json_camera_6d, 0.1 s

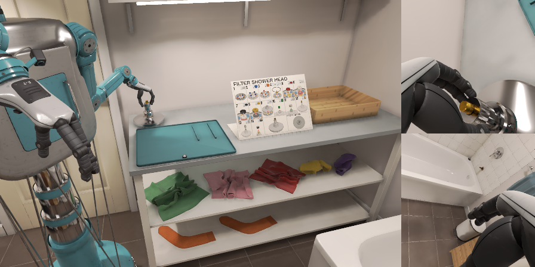R -222 43 434, 3 88 47, 88 20 -43, 96, tips 15 -12 123, 21 106 124, 4 106 125. L -309 -172 1513, 3 88 47, -77 32 -55, 39, tips 15 -20 124, 23 -74 125, 6 -74 125. Base. Camera 1465, -3 -88 -47
{"right": {"position": [-0.222, 0.043, 0.434], "rotation": [0.476, -0.425, 0.770, 0.879, 0.202, -0.431], "gripper": 0.096, "thumb": [0.015, -0.012, 0.123], "index": [0.021, 0.106, 0.124], "middle": [0.004, 0.106, 0.125]}, "left": {"position": [-0.309, -0.172, 1.513], "rotation": [0.631, 0.347, -0.693, -0.775, 0.317, -0.547], "gripper": 0.039, "thumb": [0.015, -0.020, 0.124], "index": [0.023, -0.074, 0.125], "middle": [0.006, -0.074, 0.125]}, "base": [0.000, 0.000, 0.000]}

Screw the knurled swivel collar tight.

{"right": {"position": [-0.222, 0.043, 0.434], "rotation": [0.475, -0.426, 0.770, 0.879, 0.203, -0.431], "gripper": 0.096, "thumb": [0.015, -0.012, 0.123], "index": [0.021, 0.106, 0.124], "middle": [0.004, 0.106, 0.125]}, "left": {"position": [-0.307, -0.172, 1.512], "rotation": [0.914, 0.168, -0.369, -0.405, 0.444, -0.799], "gripper": 0.039, "thumb": [0.015, -0.019, 0.124], "index": [0.024, -0.075, 0.125], "middle": [0.006, -0.074, 0.125]}, "base": [0.000, 0.000, 0.000]}
